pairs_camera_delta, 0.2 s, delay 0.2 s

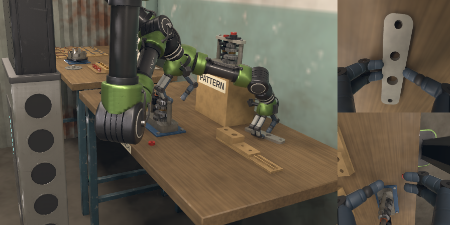R 24 -35 1197, -3 95 33, -89 12 -43, 33, tips 0 -26 129, 12 25 131, -12 25 131. L 357 89 1414, -3 94 33, 78 -18 60, 32, tips 0 24 128, 12 -25 130, -12 -25 130. Base. Camera 529, 3 -95 -32

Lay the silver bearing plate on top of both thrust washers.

R: position x=+0 y=+0 z=+0 grip=+1 thumb thumb_x=+0 thumb_y=+0 thumb_z=+0 index index_x=+0 index_y=+0 index_z=+0 middle middle_x=+0 middle_y=+0 middle_z=+0 | L: position x=-30 y=-26 z=-14 rotation rx=+0.1 ry=-1.5 rz=-0.4 grip=-15 thumb thumb_x=+0 thumb_y=-15 thumb_z=-7 index index_x=+0 index_y=+13 index_z=-5 middle middle_x=+0 middle_y=+12 middle_z=-5 | base forward=+0 left=+0 turn_left=+0.0
